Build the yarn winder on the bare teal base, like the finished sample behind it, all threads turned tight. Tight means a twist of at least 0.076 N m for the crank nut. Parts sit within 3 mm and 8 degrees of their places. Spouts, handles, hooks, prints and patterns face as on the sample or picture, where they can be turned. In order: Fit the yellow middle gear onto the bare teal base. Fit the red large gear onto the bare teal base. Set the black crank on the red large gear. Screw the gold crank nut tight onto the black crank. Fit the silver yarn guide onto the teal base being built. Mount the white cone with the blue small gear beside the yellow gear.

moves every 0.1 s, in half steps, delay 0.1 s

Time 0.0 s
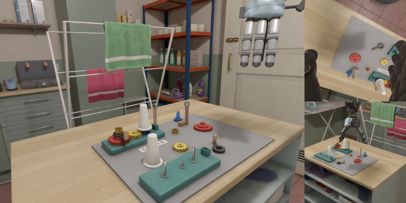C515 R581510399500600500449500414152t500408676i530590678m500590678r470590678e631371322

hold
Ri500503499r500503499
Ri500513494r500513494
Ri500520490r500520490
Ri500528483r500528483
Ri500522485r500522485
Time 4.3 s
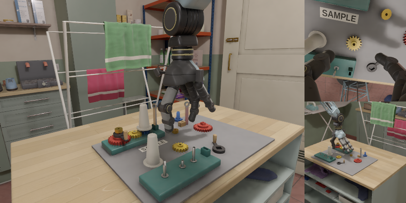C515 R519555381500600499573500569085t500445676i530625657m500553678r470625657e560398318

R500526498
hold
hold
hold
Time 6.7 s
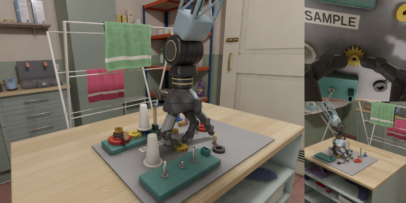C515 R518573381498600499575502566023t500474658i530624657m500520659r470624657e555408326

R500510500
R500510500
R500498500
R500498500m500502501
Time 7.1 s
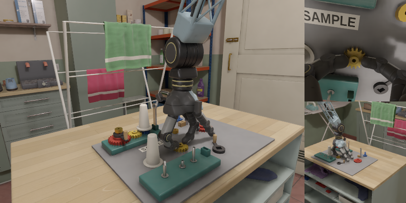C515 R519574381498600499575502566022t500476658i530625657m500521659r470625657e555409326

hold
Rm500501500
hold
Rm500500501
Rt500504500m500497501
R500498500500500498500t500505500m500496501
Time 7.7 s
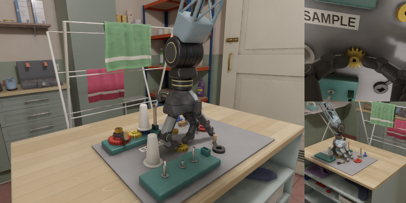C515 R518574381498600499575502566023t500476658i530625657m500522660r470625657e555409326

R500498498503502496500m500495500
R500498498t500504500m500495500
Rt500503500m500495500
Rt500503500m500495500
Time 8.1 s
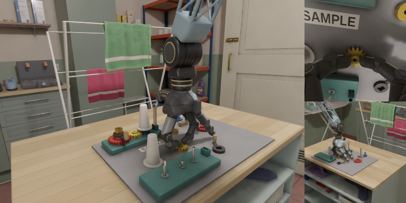C515 R518573381500600500576500565014t500480658i530625657m500517660r470625657e554409324

Rt500499499i500499501m500498499r500499501
Rt500501498i500496503m500496497r500496503
Ri500494505m500495497r500494505
Rt500504498i500493506r500493506
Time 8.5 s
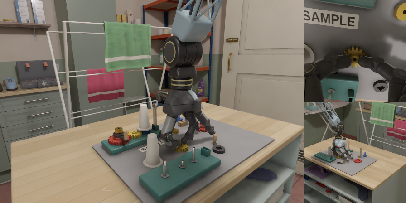C515 R519573381500600500576500565012t500480658i530624658m500515660r470624658e554409324

Ri500492506r500492506
Ri500492506r500492506
Ri500493505m500495498r500493505
Ri500492505m500494498r500492505
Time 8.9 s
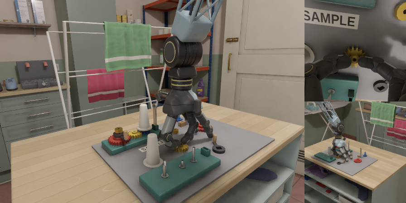C515 R519573381500600500576500565011t500481658i530615665m500515660r470615665e554409324

R500500500t500505498i500492505m500493497r500492505
Ri500492505r500492505
R500498500t500506497i500492505r500492505
R500496500i500492504m500492496r500492504
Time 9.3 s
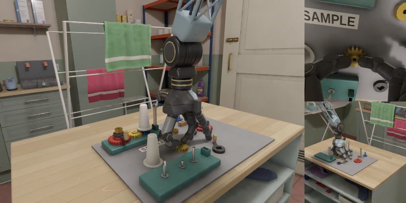C515 R519573381500600500576500565011t500481658i530606671m500515660r470606671e554409324

R500494500
R500488500
R500468498500498500500i500496502r500496502
R499448492500494500500
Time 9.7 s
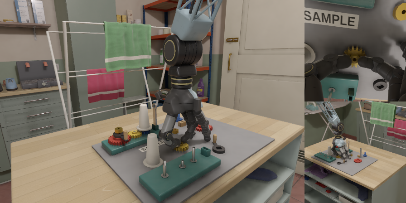C515 R519572381500600500576500565011t500481658i530598675m500515660r470598675e554408323

R496436475500484500500
R496440457500472500500
R493450446500464500500
R494462440498460500500
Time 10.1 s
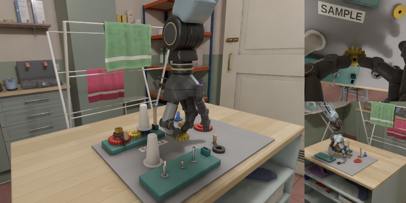C515 R518561377500600500568500573011t500481658i530595676m500515660r470595676e558400318

R493472440498460498500
R493480438498460498500
R493484438500460500500
R493488440500460500500
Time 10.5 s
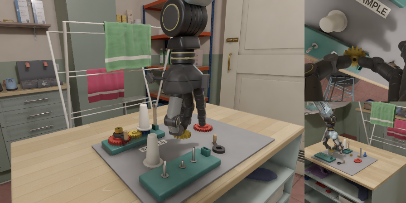C515 R517554364500600500545500589011t500481658i530595676m500515660r470595676e562392311

R494500442498460500500
R493516446498464500500
R496538465498476500500
R499550482
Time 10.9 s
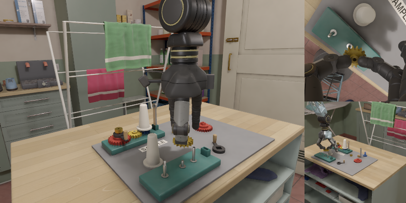C515 R516554353500600500519500598011t500481658i530595676m500515660r470595676e564389308

R501538494500498500500
R500516500
hold
hold
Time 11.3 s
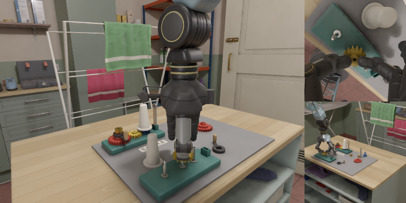C515 R515561350500600500514500599011t500481658i530595676m500515660r470595676e561393310

hold
R500502500
R500506498
R500510498500502498500
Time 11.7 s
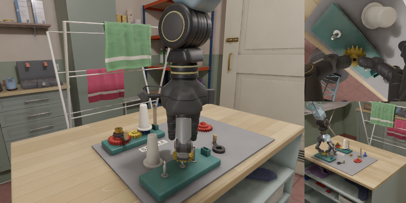C515 R515561350500600500514500599011t500481658i530595676m500515660r470595676e561393310

R500512500
R500512500
R500510500
R500510500
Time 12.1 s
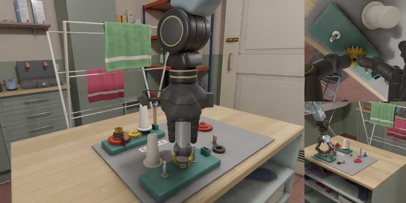C515 R515564350501600500515500599011t500481658i530595676m500515660r470595676e559395310

R500510500
R500510500
R500510500
R500510500
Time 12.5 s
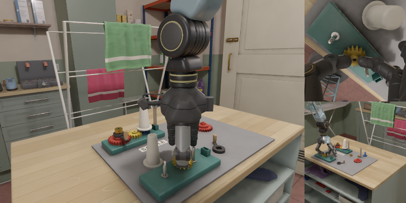C515 R515566350501600500515500599011t500481658i530595676m500515660r470595676e558396311

R500508500
R500506500
hold
hold
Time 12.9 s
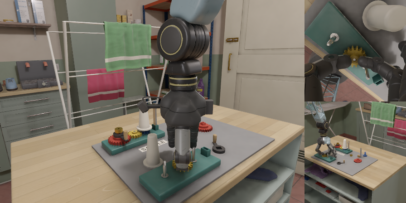C515 R515567350501600500515500599011t500481658i530595676m500515660r470595676e557397312

hold
R502500500t500503499m500496499
R502498500t500501500m500499500
Rt500499500m500501500
R500498500
R500498500t500498500m500502500
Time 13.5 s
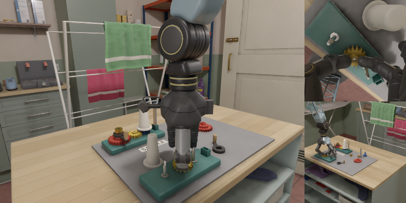C515 R515567350501600500515500599011t500481658i530595676m500515660r470595676e557397312

Rt500496500i500511494m500505500r500511494
R500494500t500493500i500518490m500508500r500518490
R500488500t500491500i500520488m500510500r500520488
R500470500t500489501i500518488m500511500r500518488
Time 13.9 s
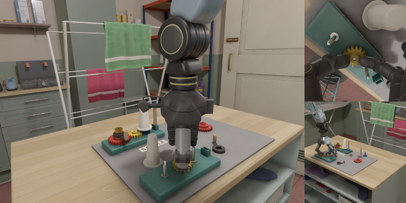C515 R515567350501600500515500599019t500477658i530604672m500519660r470604672e557397311

R503454505500502500500t500489500i500513490m500512500r500513490
R513446529500508500500t500489503i500508493m500511503
R525454553500514500500t500493502i500504497
R534472581500518500500i500505496r500504497
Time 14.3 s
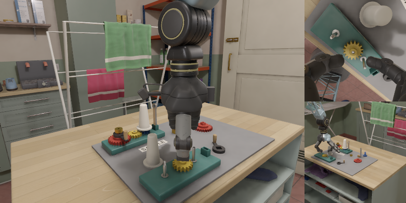C515 R516559352501600500517500598044t500465659i530621660m500533661r470622660e561392309

R542488593500522500500
R545498602500524500500i500502498r500503497e525514555
R545502600500524500500e522518557
R545504602500524500500e519520554
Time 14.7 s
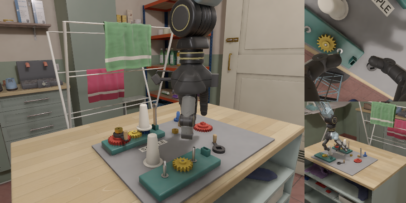C515 R524555370501600500532500595052t500461661i530624658m500536663r470624657e567392317

R545506600500526500500e514524549
R545508600500526500500i500503497
R545508600502524500500
R545510600502524500500
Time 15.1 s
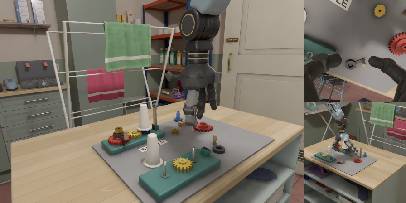C515 R533556390501600499548500588052t500462661i530622659m500537663r470625657e570397327

R544512597502524500500
R542518593500522500500
R538524584502520502500
R528534560502516500500
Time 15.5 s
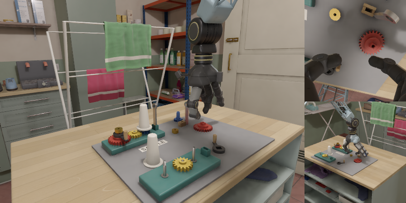C515 R542559410501600499562500579052t500462661i530622659m500537663r470625657e572404338

R518538538502510500500
R505526515
hold
hold
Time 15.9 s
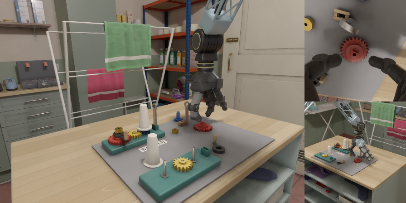C515 R546565419500600499568500573052t500462661i530622659m500537663r470625657e572411345

hold
hold
R500512500t500503497i500502498m500497497
R500522498t500505497m500495497
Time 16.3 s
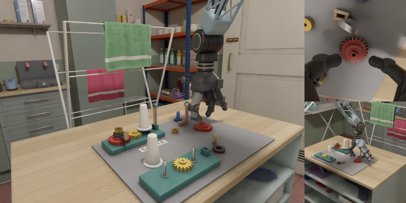C515 R546565419500600500568500574052t500462661i530622659m500537663r470625657e572411345

R498532498
R498530500i500503497m500496499
R500524500m500495500
R500516500m500495500
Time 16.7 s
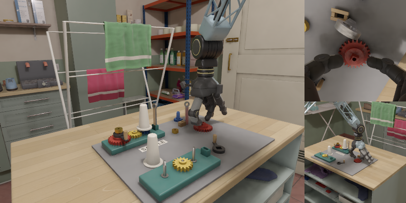C515 R545571419500600500568500573042t500466658i530621660m500532660r470625657e571414347

R500510498t500503501m500495500
Rt500506501m500495500
Rm500495500
Rt500505500m500495500
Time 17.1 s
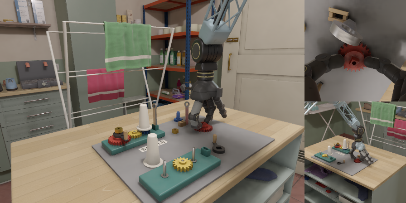C515 R545573419500600500568500573034t500468658i530621661m500526660r470625657e571416347

Rt500500499m500497499r500499501
Rt500502498i500501499m500495497r500495504
Ri500499501r500493506
R500500500t500504498i500498502m500494497r500493506
Ri500498501r500493506
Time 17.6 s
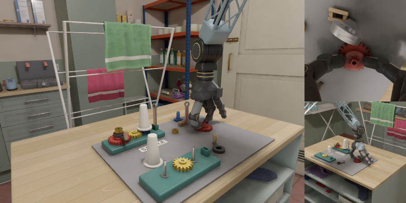C515 R545573419500600500568500574031t500470658i530619662m500524660r470621660e571416347

Ri500498501m500495499r500493505
R500498500i500499501r500496503
Rt500503499i500495504
R500498500i500495504r500498501
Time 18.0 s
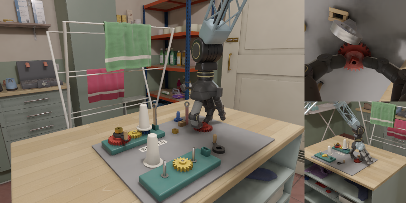C515 R545573419500600500568500574030t500470658i530617663m500524660r470613666e571416347

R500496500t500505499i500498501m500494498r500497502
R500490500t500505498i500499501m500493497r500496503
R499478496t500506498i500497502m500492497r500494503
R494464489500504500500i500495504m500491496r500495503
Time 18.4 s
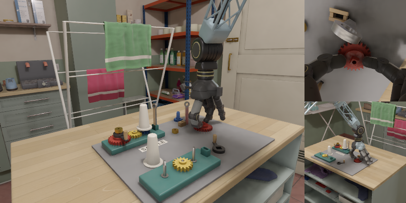C515 R545572419500600500568500574030t500471658i530614666m500524660r470611668e571415347

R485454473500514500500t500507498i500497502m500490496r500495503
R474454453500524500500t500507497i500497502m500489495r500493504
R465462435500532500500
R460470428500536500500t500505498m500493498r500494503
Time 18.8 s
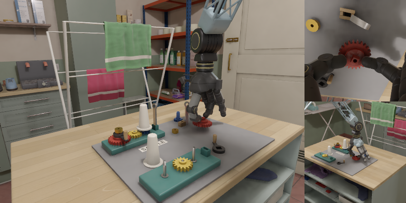C515 R543564414500600500574500567021t500474657i530608670m500518658r470604672e570409340

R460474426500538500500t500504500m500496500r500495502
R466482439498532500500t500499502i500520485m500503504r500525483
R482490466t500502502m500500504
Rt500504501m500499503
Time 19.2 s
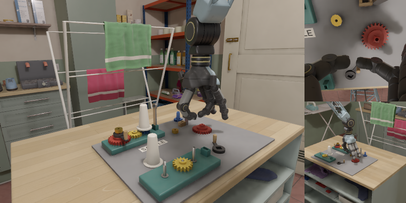C515 R535558399499600501588500547010t500478656i530607671m500512657r470602673e564402328

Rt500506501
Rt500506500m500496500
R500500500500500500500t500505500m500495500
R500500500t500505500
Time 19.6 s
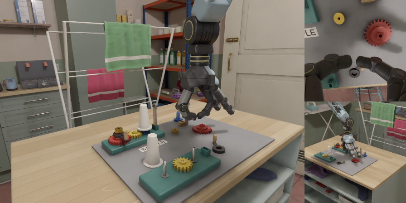C515 R535558398500600500589500545005t500483658i530622659m500511660r470624657e563402327

Rt500501500i500503497m500504500
R503490505500496500500t500496500m500509500
R510478514500490500500t500492500m500512500
R519482532500482500500t500489500m500512500
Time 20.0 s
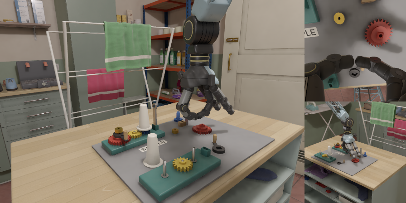C515 R535558398500600500589500546003t500485658i530623659m500512660r470624657e563402327

R526500545500474500500t500488500m500512500
R531520554500468500500t500487501m500512500
R533530557500466500500t500488501m500512501
R527538543500474500500t500489503m500510503
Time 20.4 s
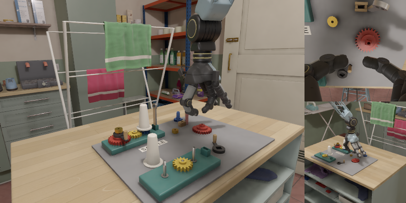C515 R539557407500600500580500560030t500473658i530622659m500526660r470624657e568403333

R517544529500482500500m500507503
R507534516502490500500t500495502
R505516507
hold
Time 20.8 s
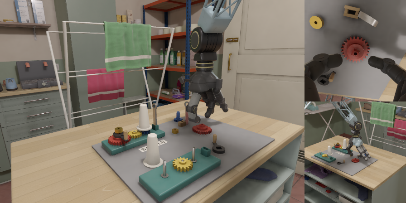C515 R543565414500600500570500571050t500463660i530622659m500536663r470624657e570409341

hold
hold
R498510500t500503497i500502498m500498497
R498520500t500506497m500495497
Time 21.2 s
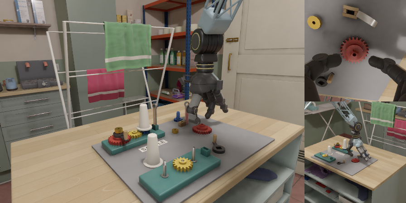C515 R544565414500600500570500571051t500462661i530622659m500536663r470624657e570409341

R498530500
R500530500m500496499
R500524498t500501500m500495500
R500516500m500495500
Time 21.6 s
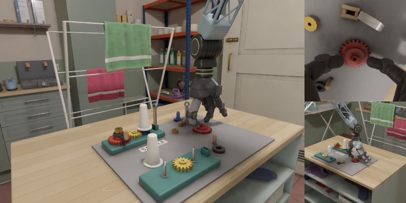C515 R543570414500600500570500571042t500467658i530621660m500532660r470624657e569413343

R500508502t500503500m500495500
Rt500506500m500495500
Rm500495500
Rm500495500
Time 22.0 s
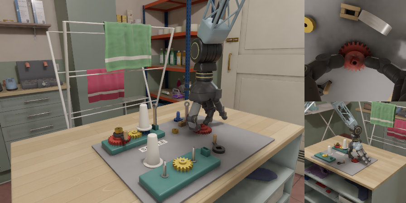C515 R543573414500600500570500571034t500469658i530621660m500526660r470624657e568414344

Rt500500499m500498499
R500498500t500501498i500501499m500495497r500498502
Ri500499501r500496504
Rt500503499i500497502m500495498r500494505
Rt500504499i500497502m500495499r500495504
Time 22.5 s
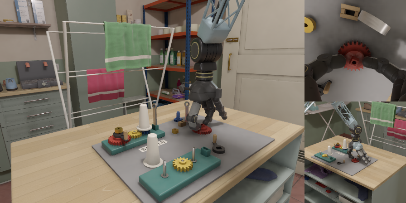C515 R543572414500600500570500571030t500470658i530620661m500524659r470623659e568414344

R500498500i500496503m500494499r500495504
Rt500505498i500492506m500493498r500493505
Rt500506498m500492497r500492506
Rt500507497i500492505m500491496r500492505
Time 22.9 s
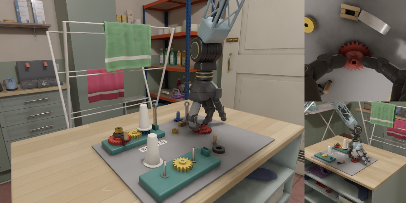C515 R543572414500600500570500571030t500470658i530615665m500523660r470616664e568414344

Ri500494504m500490496r500492505
Rt500508497i500493504r500493504
R502496500i500493504r500492505
R502492500r500492504
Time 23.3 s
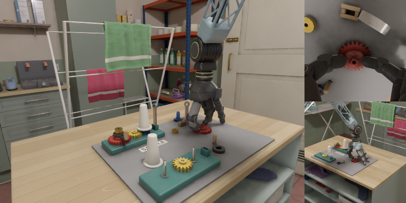C515 R543572414500600500570500571030t500470658i530607671m500523660r470606671e568414344

R499480494498504500500i500494503m500489495
R493464484498508500500
R482454466500516500500t500507497i500495502r500496502
R471456446500528500500
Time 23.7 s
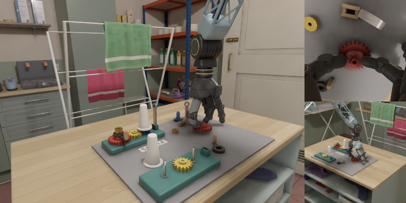C515 R543568413500600500572500569029t500471658i530599674m500524661r470598675e569411342

R461462432500536500500i500496501
R457468425500540500500
R457470423500540500500
R457472421500540500500
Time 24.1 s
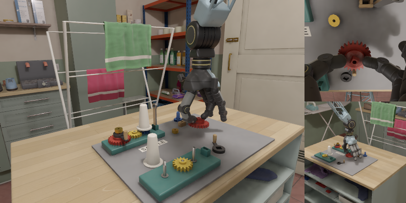C515 R536561400500600500586500551029t500471658i530594676m500524661r470595676e564404329

R459474422498540500500
R459476424498540500500
R457476423498540498500
R457476423500540498500
